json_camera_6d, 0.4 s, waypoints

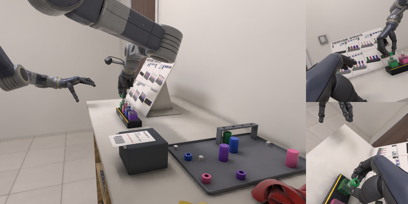R -144 -34 1026, -4 97 24, -36 -24 90, 14, tips 15 33 124, 24 62 125, 6 62 125, -11 43 56, -22 42 51. L -365 -53 1130, 73 69 1, -68 72 -16, 96, tips 15 12 123, 21 -106 124, 4 -106 125, -13 -107 122, -28 -104 102. Base. Camera 1149, 1 -97 -24
{"right": {"position": [-0.144, -0.034, 1.026], "rotation": [-0.931, 0.054, -0.360, -0.362, -0.238, 0.901], "gripper": 0.014, "thumb": [0.015, 0.033, 0.124], "index": [0.024, 0.062, 0.125], "middle": [0.006, 0.062, 0.125], "ring": [-0.011, 0.043, 0.056], "little": [-0.022, 0.042, 0.051]}, "left": {"position": [-0.365, -0.053, 1.130], "rotation": [0.119, -0.112, -0.987, -0.677, 0.717, -0.163], "gripper": 0.096, "thumb": [0.015, 0.012, 0.123], "index": [0.021, -0.106, 0.124], "middle": [0.004, -0.106, 0.125], "ring": [-0.013, -0.107, 0.122], "little": [-0.028, -0.104, 0.102]}, "base": [0.000, 0.000, 0.000]}

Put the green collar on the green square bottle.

{"right": {"position": [-0.144, -0.021, 1.029], "rotation": [-0.932, 0.054, -0.359, -0.362, -0.238, 0.902], "gripper": 0.000, "thumb": [0.016, 0.048, 0.119], "index": [0.023, 0.055, 0.123], "middle": [0.006, 0.054, 0.122], "ring": [-0.011, 0.043, 0.055], "little": [-0.021, 0.042, 0.051]}, "left": {"position": [-0.365, -0.052, 1.130], "rotation": [0.119, -0.112, -0.987, -0.678, 0.717, -0.163], "gripper": 0.096, "thumb": [0.015, 0.012, 0.123], "index": [0.021, -0.106, 0.124], "middle": [0.004, -0.106, 0.125], "ring": [-0.013, -0.107, 0.122], "little": [-0.028, -0.104, 0.102]}, "base": [0.000, 0.000, 0.000]}
